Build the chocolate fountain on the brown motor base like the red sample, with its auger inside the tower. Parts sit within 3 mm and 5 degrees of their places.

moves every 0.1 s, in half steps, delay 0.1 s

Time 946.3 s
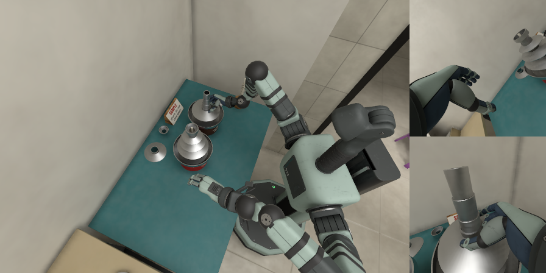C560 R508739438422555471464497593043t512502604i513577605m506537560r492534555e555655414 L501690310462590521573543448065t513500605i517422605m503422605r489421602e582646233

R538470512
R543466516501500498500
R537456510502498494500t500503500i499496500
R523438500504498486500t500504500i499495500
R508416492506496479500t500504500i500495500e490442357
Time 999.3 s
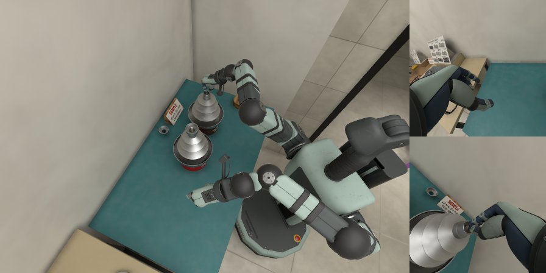C560 R507706437496600509415492551000t514533604i520540605m505546606r492536547e543649361 L498683302483593533590500544032t513491605i513431606m506463562r492466555e588642263

Rt499505498m500495498
Rt501500500i500501500m501500500
Rt501500500m501501500
Rt500499500m500501500
Ri500503501m500501500
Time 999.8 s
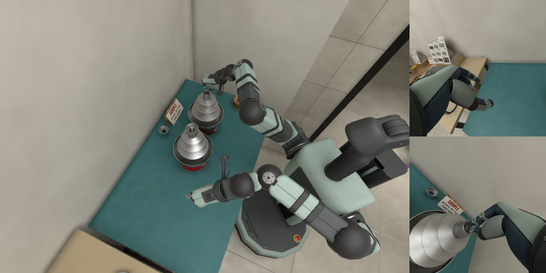C560 R507706437496600508415492551000t514531604i519540605m505547606r492536547e543649361 L498683302483593533590500544032t513491605i513431606m506463562r492466555e588642263

Rt500499500m500501500
Rt500496500i501507501m500505500
Rt500492500i501513499m500509499r500499504
Rt500492500i501520498m500510498r500498505
Rt500495500i500513497m500505499r500498507
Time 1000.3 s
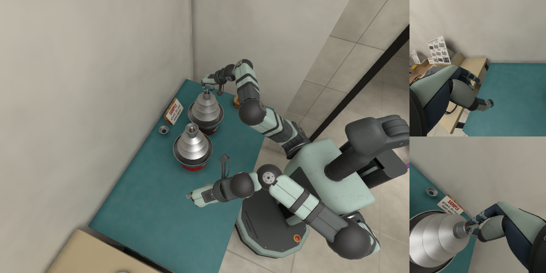C560 R507706437496600508415492551016t513524604i520549605m505556605r492535550e543649361 L498683303483593533590500544032t513491605i513431606m506463562r492466555e588642263

Rt500499500i500508500m500501500
Ri500500502m500498501r500500503
R502490499r500500502
R502474499
R502462499
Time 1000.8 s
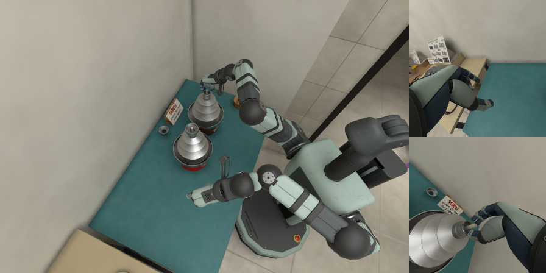C560 R507705437496600508415492551021t513523604i520556606m505556605r492534555e544649361 L498683303483593533590500544032t513491605i513431606m506463562r492466555e588642263

R503462497
R502472499
R502486499
hold
hold
